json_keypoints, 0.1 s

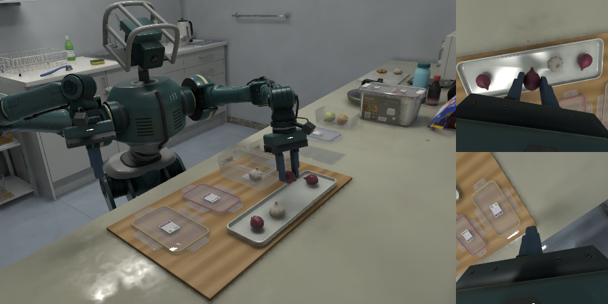R 443 -323 171, 30 -5 -95, -14 -99 0, 0. L 646 120 97, 24 -6 -97, -18 -98 1, 32. Base. Camera 1276 -529 569, -74 53 -41, 59 81 -4
{"right": {"points": [406.6, -317.1, 285.6, 444.3, -312.7, 171.3, 441.4, -332.5, 171.4]}, "left": {"points": [618.1, 127.1, 213.6, 641.8, 94.8, 97.6, 650.9, 145.7, 96.8]}, "base": [0.0, 0.0, 0.000]}

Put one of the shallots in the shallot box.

{"right": {"points": [406.3, -316.8, 285.8, 444.0, -312.5, 171.5, 441.1, -332.3, 171.6]}, "left": {"points": [589.0, 150.9, 231.9, 613.9, 122.0, 115.5, 619.5, 170.2, 114.9]}, "base": [-0.2, -0.1, 0.000]}
